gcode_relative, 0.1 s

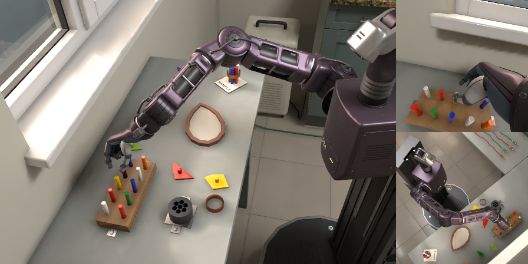R 683 -4 115, 25 45 -85, 87 -49 0, 13, tips 13 21 105, 13 57 106, 5 36 63, -8 34 56, -18 32 50. Base. Camera 477 672 874, -1 -72 -70, -100 7 -5

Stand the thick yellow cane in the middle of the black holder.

G91 G1 X-0.2 Y0.0 Z-0.6 A0.0 B0.0 C0.0 S13.4
